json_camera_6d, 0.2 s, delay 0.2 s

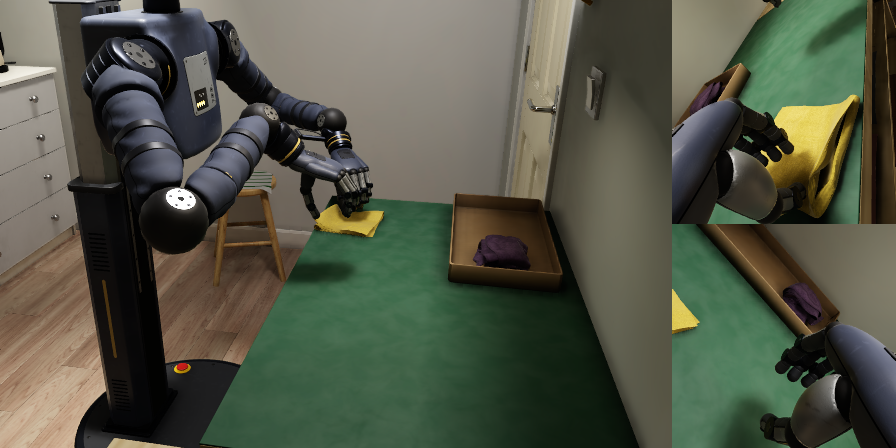R -11 -28 1207, 13 91 40, 98 -17 6, 42, tips 14 19 124, 21 75 126, 4 75 125, -13 76 122, -28 78 109. L 24 -45 1466, 7 98 16, -33 -13 93, 30, tips 15 -25 124, 21 -70 125, 4 -70 125, -12 -71 122, -28 -73 109. Base. Camera 1360, 1 -92 -39
{"right": {"position": [-0.011, -0.028, 1.207], "rotation": [-0.125, -0.384, 0.915, 0.983, -0.171, 0.062], "gripper": 0.042, "thumb": [0.014, 0.019, 0.124], "index": [0.021, 0.075, 0.126], "middle": [0.004, 0.075, 0.125], "ring": [-0.013, 0.076, 0.122], "little": [-0.028, 0.078, 0.109]}, "left": {"position": [0.024, -0.045, 1.466], "rotation": [-0.940, 0.119, -0.319, -0.334, -0.131, 0.933], "gripper": 0.030, "thumb": [0.015, -0.025, 0.124], "index": [0.021, -0.070, 0.125], "middle": [0.004, -0.070, 0.125], "ring": [-0.012, -0.071, 0.122], "little": [-0.028, -0.073, 0.109]}, "base": [0.000, 0.000, 0.000]}

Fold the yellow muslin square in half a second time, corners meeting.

{"right": {"position": [-0.011, -0.028, 1.207], "rotation": [-0.125, -0.384, 0.915, 0.983, -0.171, 0.062], "gripper": 0.042, "thumb": [0.015, 0.018, 0.124], "index": [0.021, 0.075, 0.126], "middle": [0.004, 0.075, 0.125], "ring": [-0.013, 0.076, 0.121], "little": [-0.028, 0.078, 0.109]}, "left": {"position": [0.016, -0.061, 1.472], "rotation": [-0.929, 0.135, -0.346, -0.364, -0.151, 0.919], "gripper": 0.032, "thumb": [0.016, -0.024, 0.124], "index": [0.021, -0.070, 0.125], "middle": [0.004, -0.070, 0.125], "ring": [-0.012, -0.071, 0.122], "little": [-0.028, -0.072, 0.109]}, "base": [0.000, 0.000, 0.000]}
